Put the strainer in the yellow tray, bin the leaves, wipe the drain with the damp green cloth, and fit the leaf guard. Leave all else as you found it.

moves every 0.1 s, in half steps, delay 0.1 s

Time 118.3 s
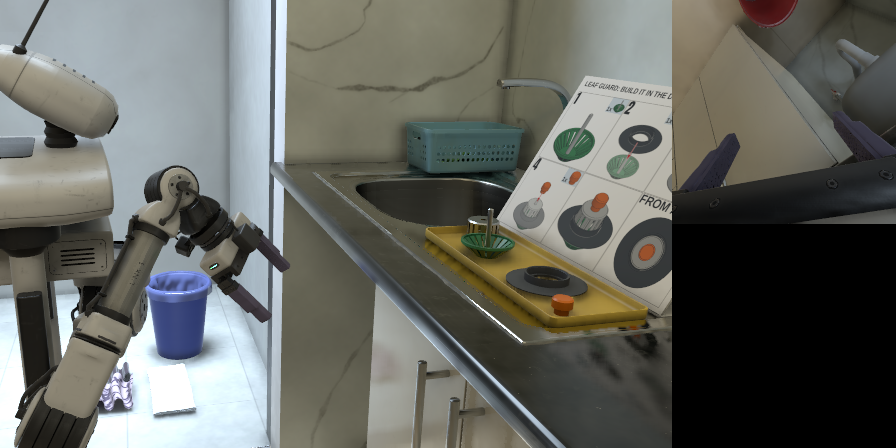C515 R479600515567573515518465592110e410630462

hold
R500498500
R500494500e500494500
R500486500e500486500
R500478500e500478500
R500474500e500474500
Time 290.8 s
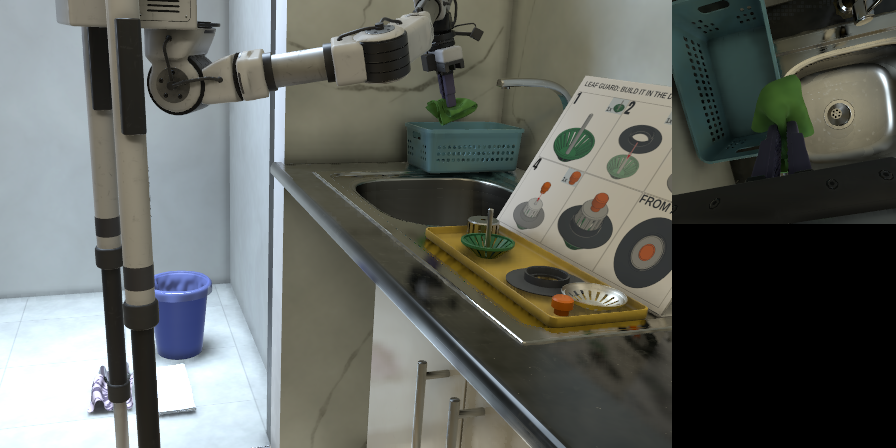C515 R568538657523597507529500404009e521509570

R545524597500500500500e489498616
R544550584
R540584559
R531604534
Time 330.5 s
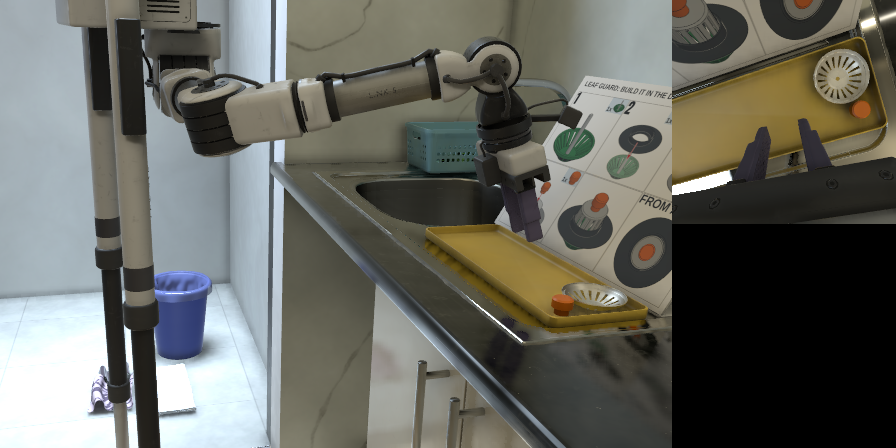C515 R567561476533594507520500402034e462528491

R509502397499498499500
R508498417
R506498441
R506498471
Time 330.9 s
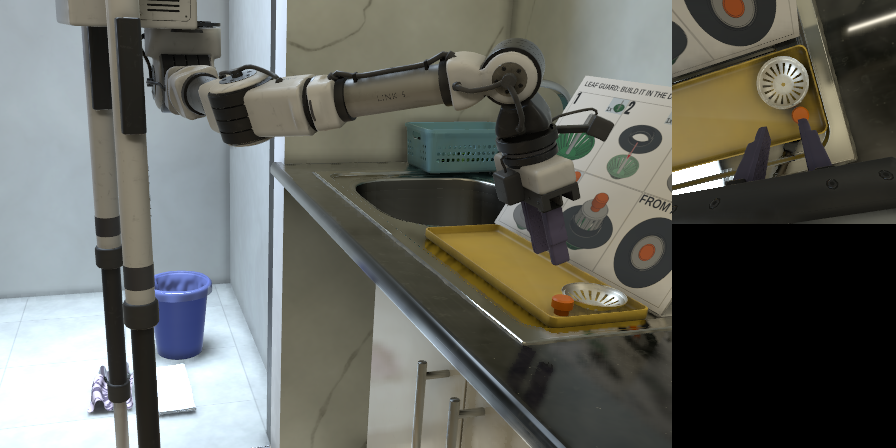C515 R568562456533594508522501402034e471525494

R502500490
R501500499
hold
hold
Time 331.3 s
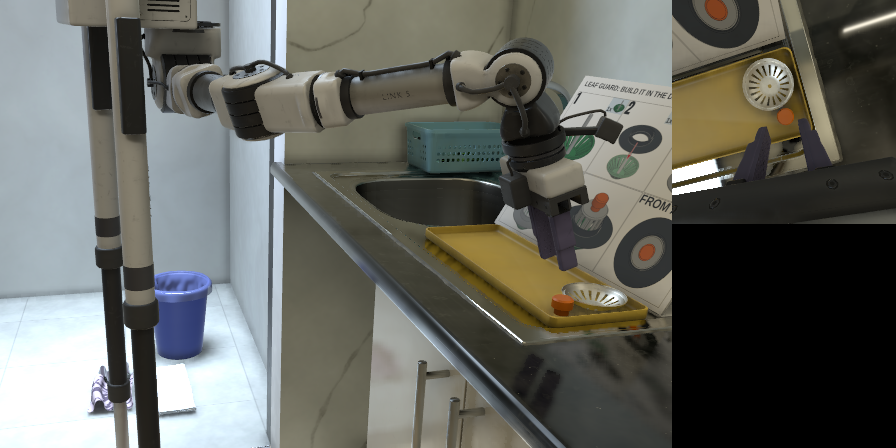C515 R569562452534594507522500402034e474524496

R501518501500498500500
R504538502
R504546502
R506542503
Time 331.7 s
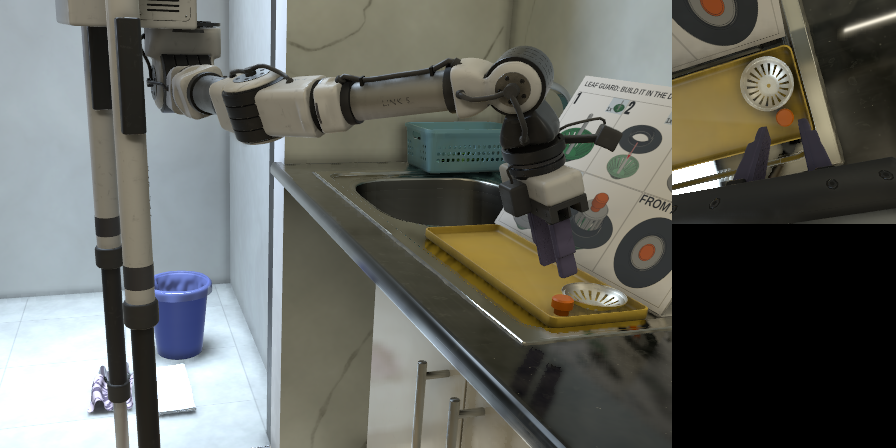C515 R569565452534594508522500403034e475525496

R507534502
R510530502
R510526502
R508524503
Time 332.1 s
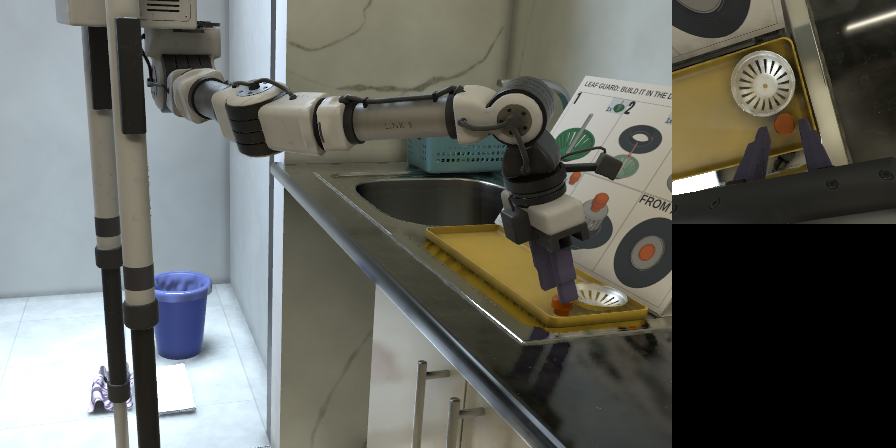C515 R570573452533594508522500403034e476529497

R504516502
hold
hold
R500498500500500500466
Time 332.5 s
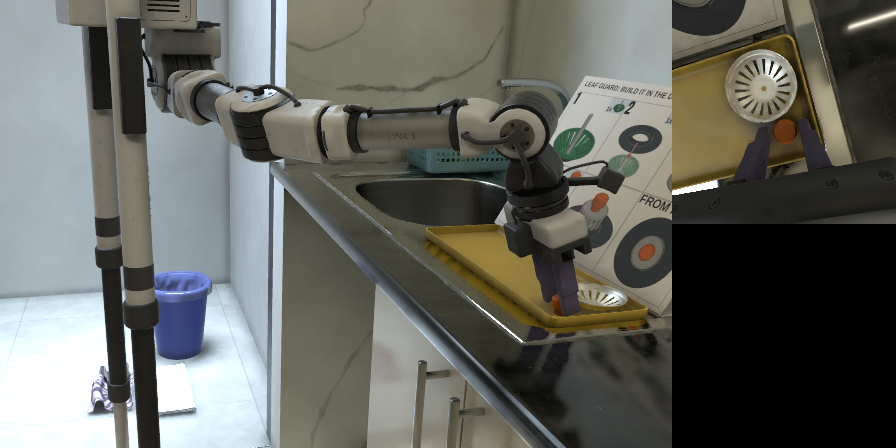C515 R571576453533594508522500403034e477531498

hold
hold
hold
hold
hold
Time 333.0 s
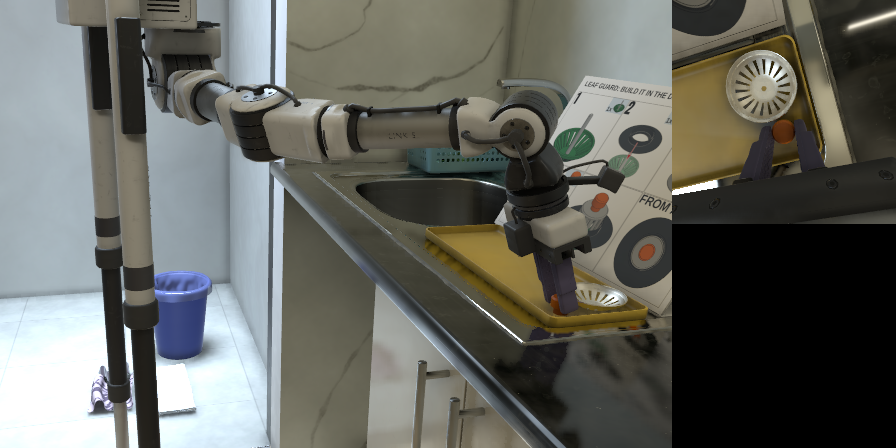C515 R572576453533594508522500403025e477531498

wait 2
R497476500e499482496
R496454504e493470493
R493444525
R492454553
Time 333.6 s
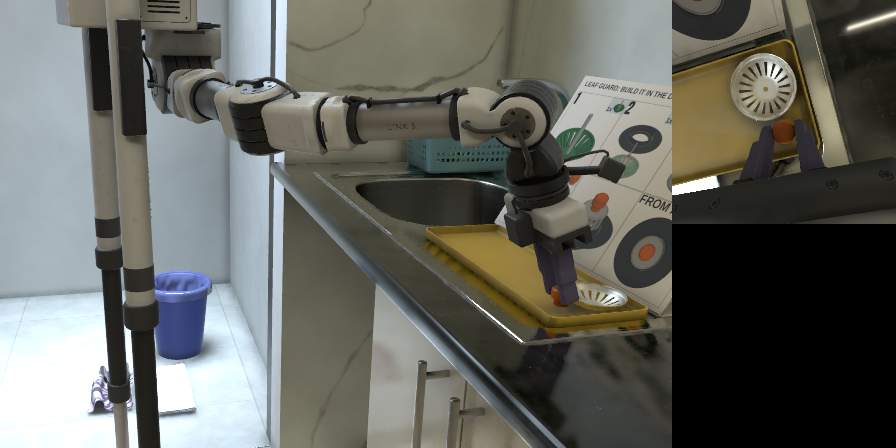C515 R571571453533594508522500403025e476528497

R492472583
R491490606
R490500617e454520482
R490502620e465518488
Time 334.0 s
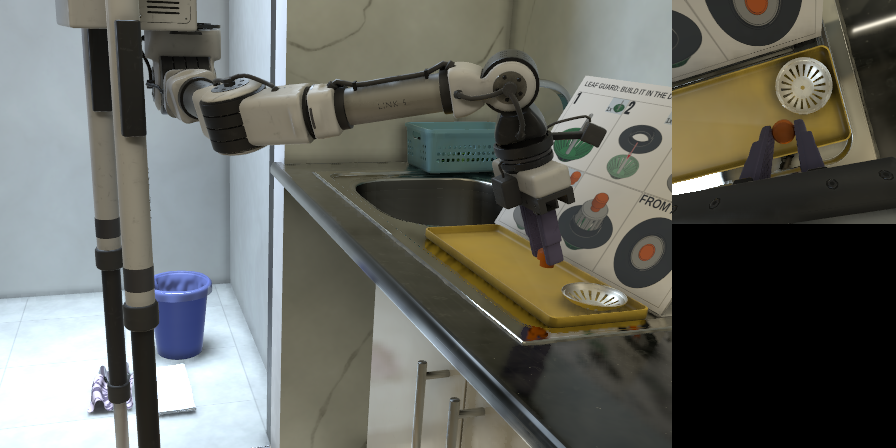C515 R569565468533594507522499403025e466529492

R490500620e475514493
R490502620503500500500e485510495
R490502620e493510498
R492500619e497508500
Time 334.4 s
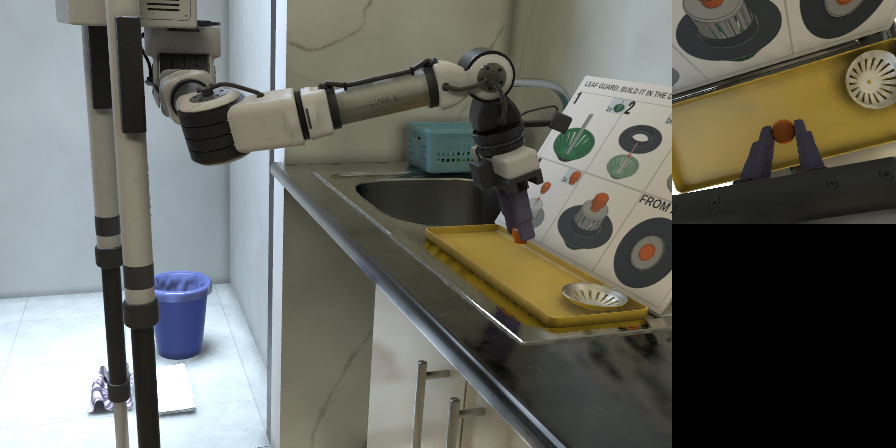C515 R567565492533594507522499402025e460532490

R492498619e508504503
R490502617e515500505
R490500617
R490500617
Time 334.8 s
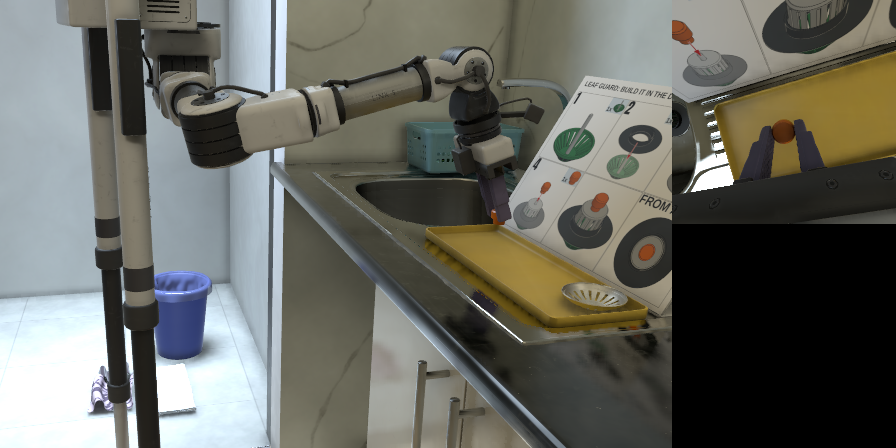C515 R566565516533594507522500402025e461533491

R490500617e533500513
R490500617e538494515
R490498617e543492518
R490500617e551492524
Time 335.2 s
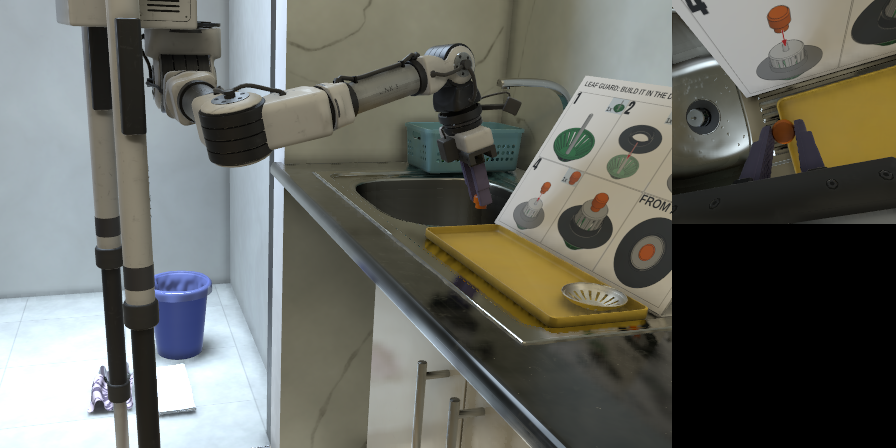C515 R564565541533594507522500402025e468532493

R490500617e554494527
R492500616e559492533
R492502616e562494538
R492508616e567492544
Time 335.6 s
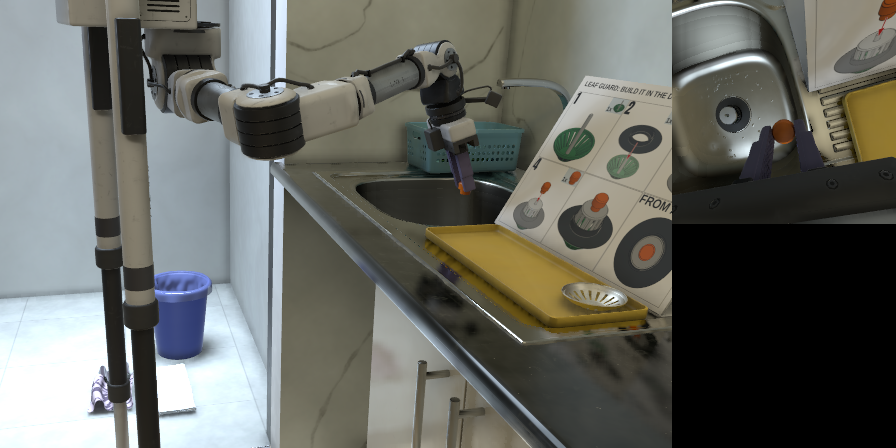C515 R562565565533594507522500402025e479530499

R492524613e563500548
R494542606e561516552
R498560593e550522546
R502584577
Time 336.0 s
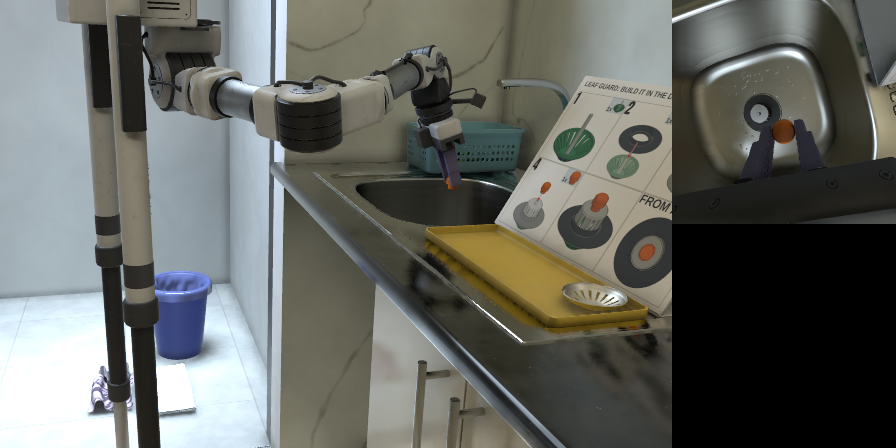C515 R561569588533594507522500402025e493530509

R506596557
R506606543
R506608533e510554526
R507604526e506546522
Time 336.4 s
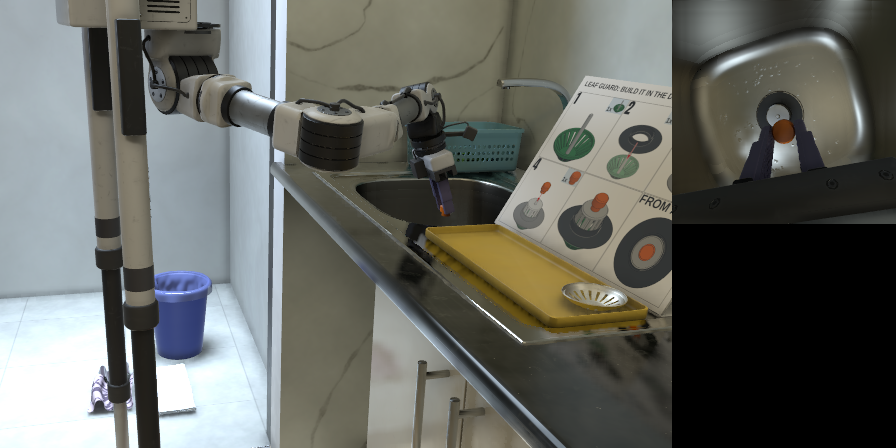C515 R562589601533594507522500402025e499540517

R506582519e503540519
R504558513e502530514
R501530507501498499500e501514507
R500512503
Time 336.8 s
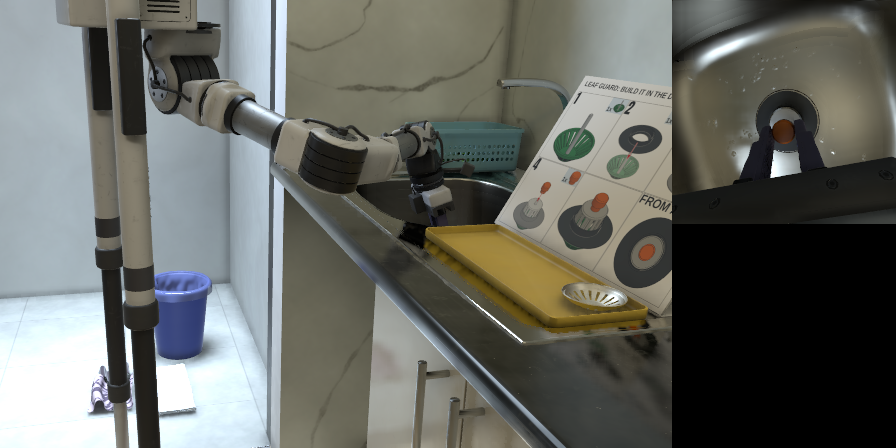C515 R563606605533594507522500402025e501548521

R500500500
hold
R500502500
R501512499
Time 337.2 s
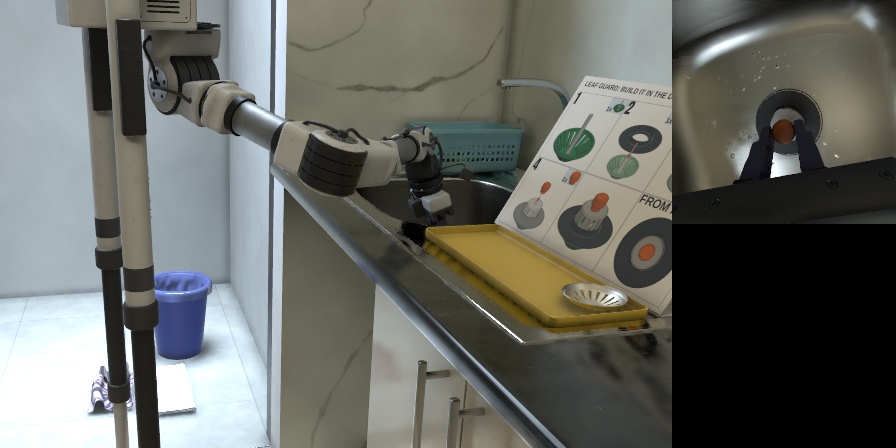C515 R563608606533594508523500403025e500549521

R501522499
R501522499
R500516500
R500510500
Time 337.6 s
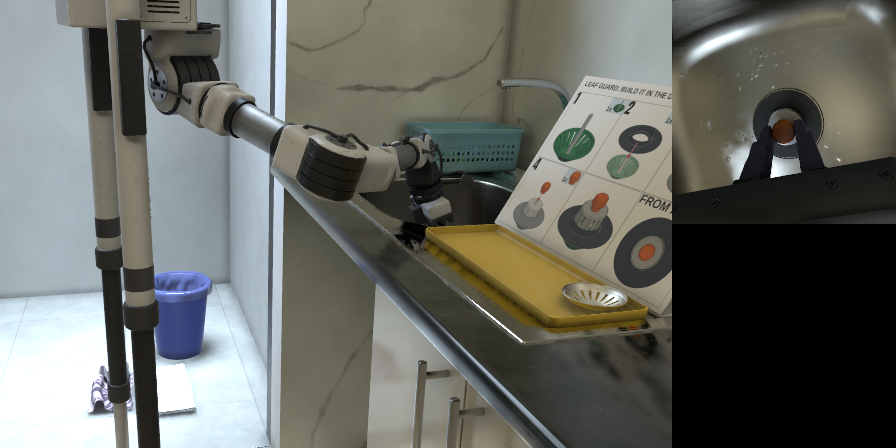C515 R563611605533594508522500403025e500551522

R500508500
R500508500
R500508500
hold
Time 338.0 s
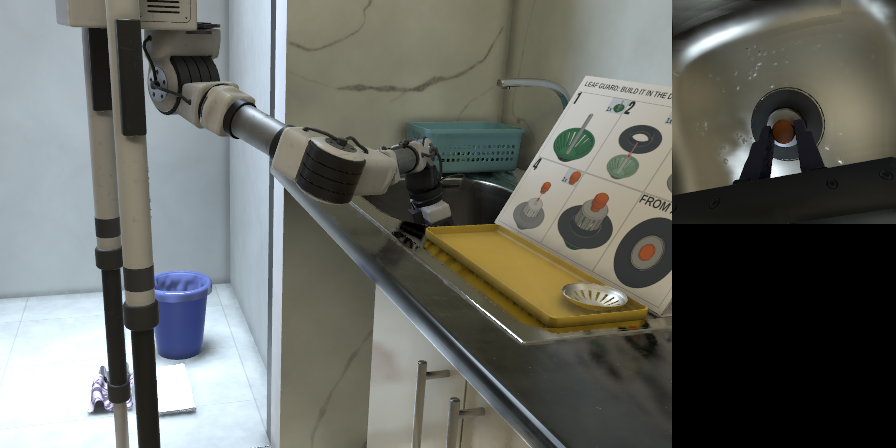C515 R563613605533594508522500403025e500552522

hold
hold
R500502500
R500506500
R500510500
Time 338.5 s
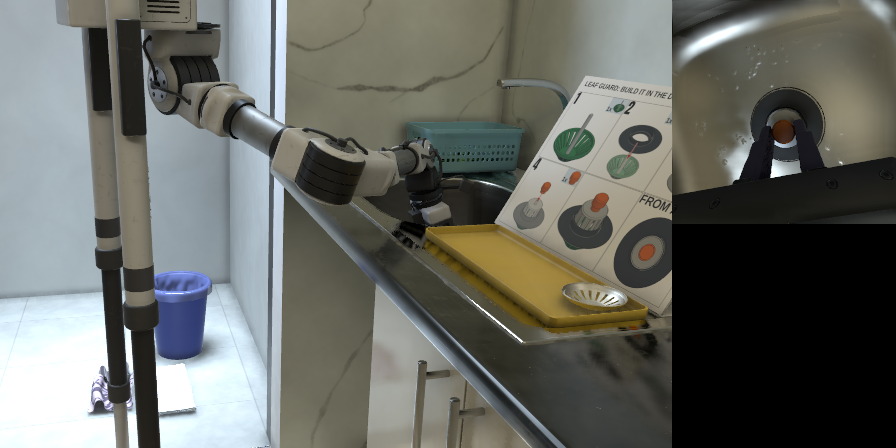C515 R563614605533594508522500403025e500552522

R500512500
R500510500
R500514500
R500518500
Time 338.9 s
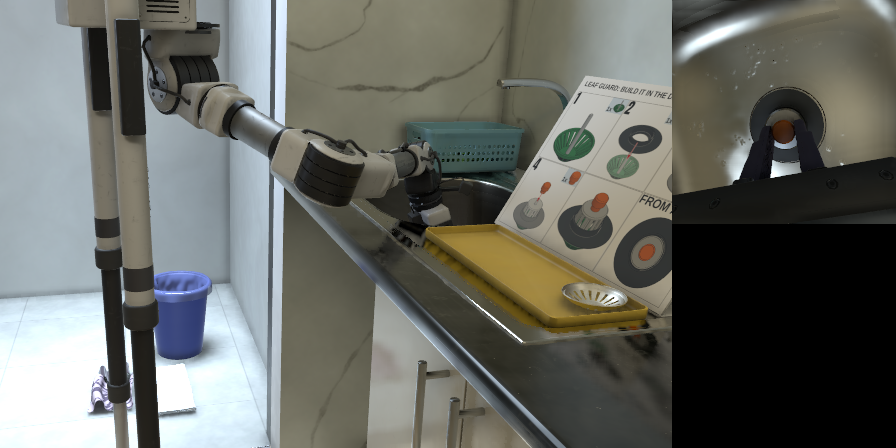C515 R563615605534594508522500403025e499553522

R500522500499500501500
R500524500
hold
hold
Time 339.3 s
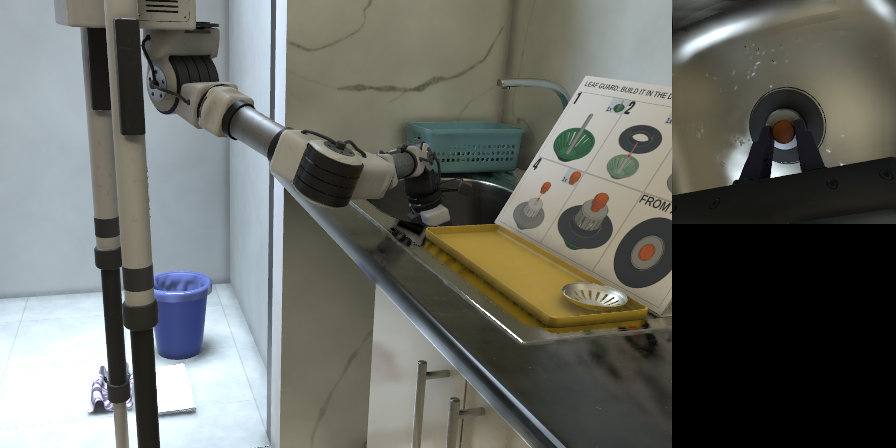C515 R563615605535594508522500403025e499553522

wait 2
R500510500
R500502500500500503520e504492502
R500500500
hold
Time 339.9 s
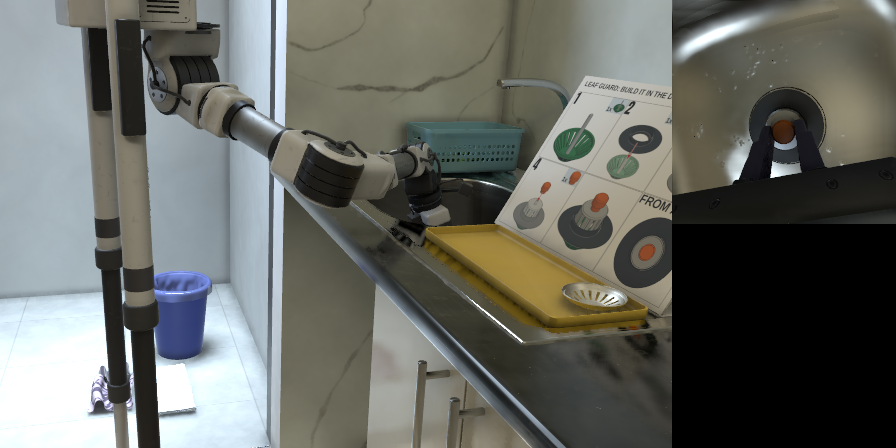C515 R563615605534594508522500403025e499553522

hold
hold
hold
R500496500
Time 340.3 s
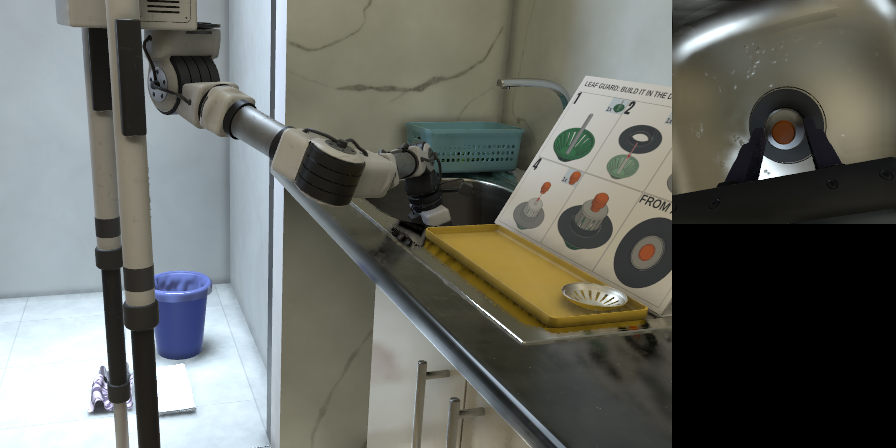C515 R563615605533594508522500403045e500553522

R500478500
R500458500
R496434498
R489416497e505454487
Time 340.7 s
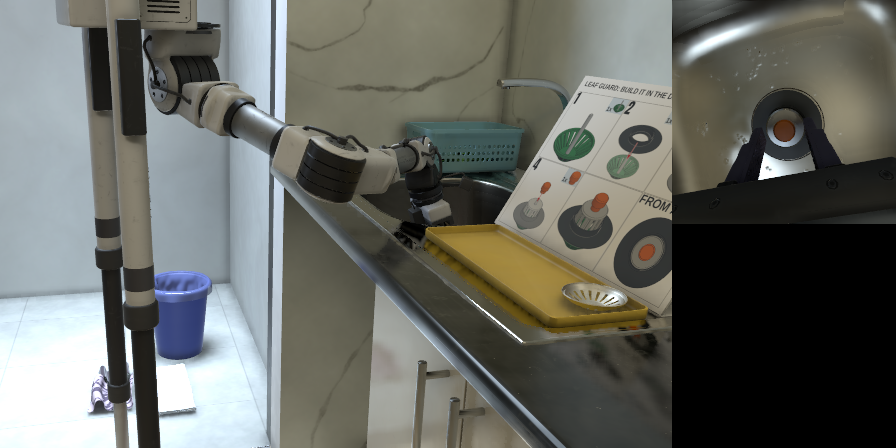C515 R563611605533594508522500403045e500551522

R479406492499502501500
R471404492
R466404490
R466404490500500503500e495452483
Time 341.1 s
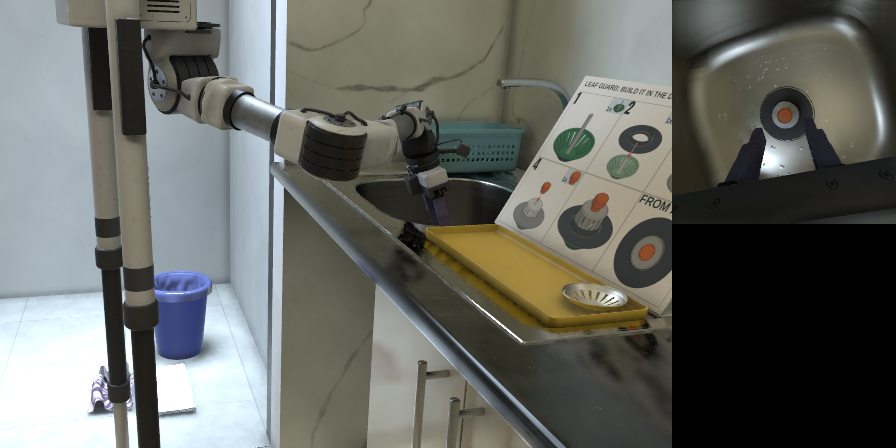C515 R559593604533594507522500402045e500542519

R466408490e496450487
R469416490e496452490
R476436492499500501500e497468494
R485454495e497478494
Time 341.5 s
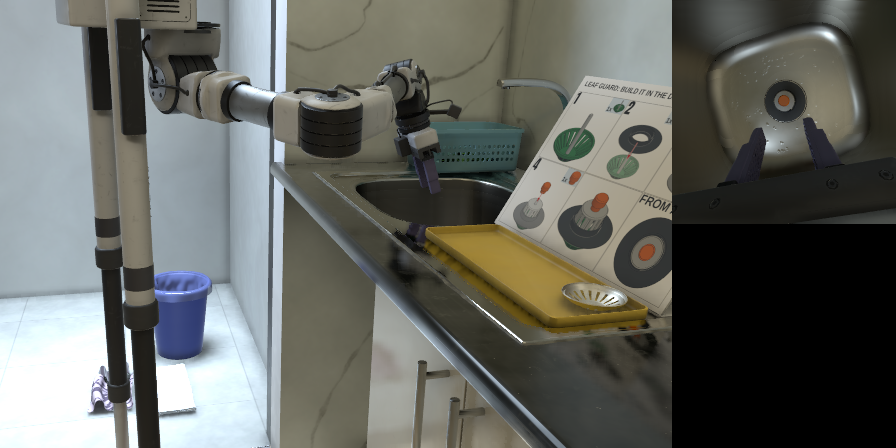C515 R552573602532594507522500402045e499532515

R492476500
hold
R500500500
hold
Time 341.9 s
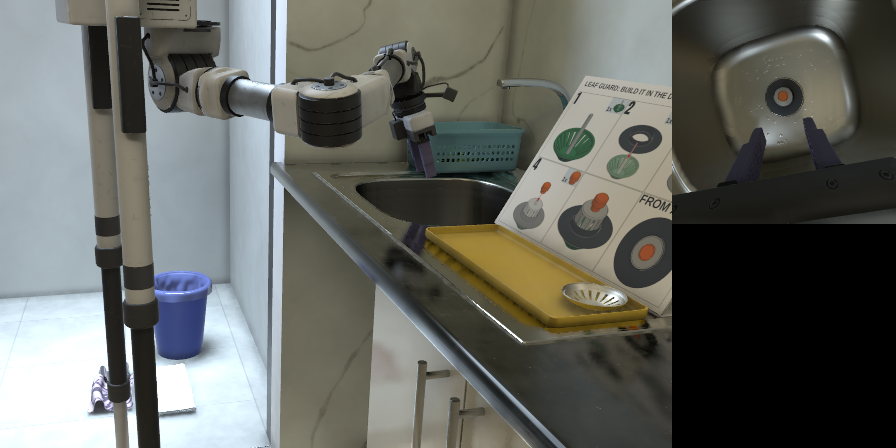C515 R550567602532595507522500402045e499529515

hold
hold
hold
hold
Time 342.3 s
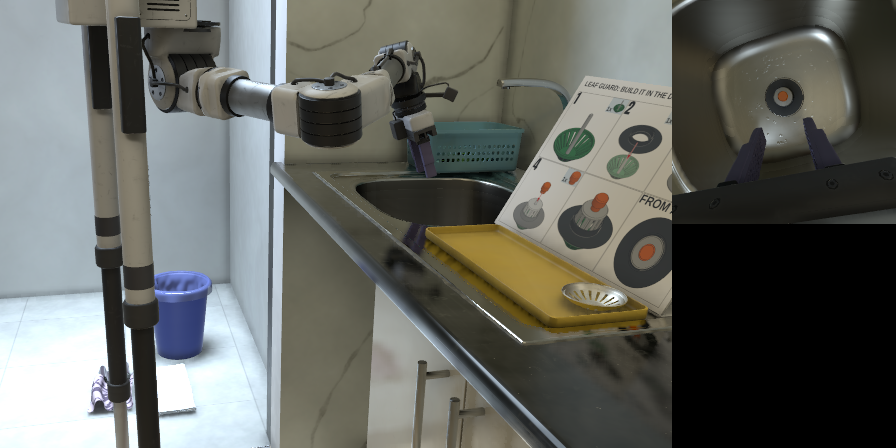C515 R550567602532595507522500402045e499529515

hold
hold
hold
hold
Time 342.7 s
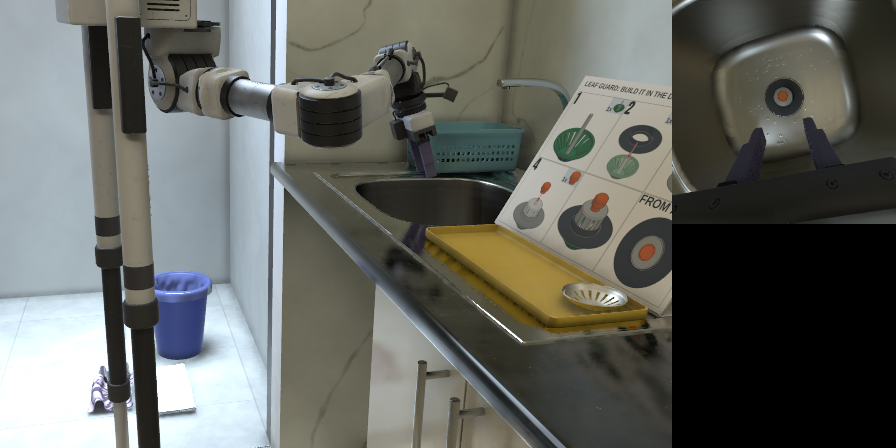C515 R550567602532595507522500402045e499529515

done
